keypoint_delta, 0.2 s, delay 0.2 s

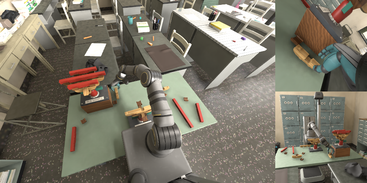R -191 704 522, 0 100 1, -96 1 -27, 35, tips 12 16 104, 18 63 105, 4 64 105. Base. Head -17 55. Camera 766, 0 82 58, 100 0 0

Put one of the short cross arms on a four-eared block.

R499528500496500498505500501t500500500i500500500m500500500 B500500500
